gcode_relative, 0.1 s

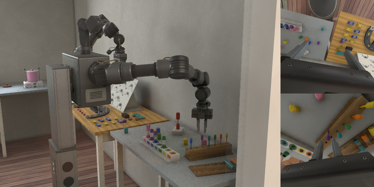R 566 -422 145, -1 0 -100, 71 -70 -1, 25. L 332 159 422, 0 0 -100, 0 100 0, 110. Base. Camera -492 -1811 734, 43 88 -21, 90 -44 -2

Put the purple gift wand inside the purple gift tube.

G4 P0
